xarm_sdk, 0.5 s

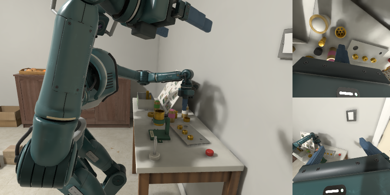R 328 -415 1254, 84 50 -21, 52 -86 5, 110. L 555 190 867, -2 -9 -100, 24 -97 8, 0. Base. Camera 219 -813 1208, 9 96 -26, 100 -9 4
right.set_servo_cartesian([328.4, -415.2, 1253.5, 166.8, -77.4, 44.0])
right.set_gripper_position(850)
left.set_servo_cartesian([555.2, 190.0, 866.7, 175.2, 2.2, 13.6])
left.set_gripper_position(0)
base.move(0.0, 0.0, 0.0)

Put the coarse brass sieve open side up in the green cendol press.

right.set_servo_cartesian([328.4, -415.2, 1253.6, 166.8, -77.4, 44.0])
left.set_servo_cartesian([567.8, 196.6, 849.0, 179.2, 0.4, 20.8])
left.set_gripper_position(2)
base.move(-0.1, 0.1, 0.0)
